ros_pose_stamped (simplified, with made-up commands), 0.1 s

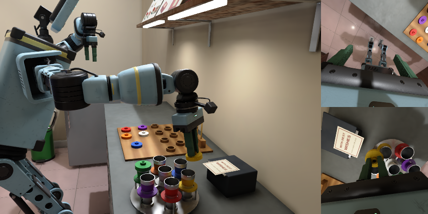R 337 -761 146, 8 -18 -98, -93 -38 0, 17. L 348 115 364, 0 0 -100, 0 -100 0, 110. Base. Camera -129 -1251 456, 56 79 -26, 82 -57 1
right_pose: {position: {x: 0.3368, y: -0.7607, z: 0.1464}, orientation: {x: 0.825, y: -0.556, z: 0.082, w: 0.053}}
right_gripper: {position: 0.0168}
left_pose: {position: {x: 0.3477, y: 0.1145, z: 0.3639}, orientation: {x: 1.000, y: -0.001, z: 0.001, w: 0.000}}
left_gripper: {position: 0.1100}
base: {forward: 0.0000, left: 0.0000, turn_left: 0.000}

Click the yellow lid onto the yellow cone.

right_pose: {position: {x: 0.3167, y: -0.7647, z: 0.1379}, orientation: {x: 0.826, y: -0.555, z: 0.082, w: 0.052}}
right_gripper: {position: 0.0000}
left_pose: {position: {x: 0.3477, y: 0.1144, z: 0.3638}, orientation: {x: 1.000, y: -0.001, z: 0.001, w: 0.000}}
base: {forward: 0.0000, left: -0.0002, turn_left: 0.000}
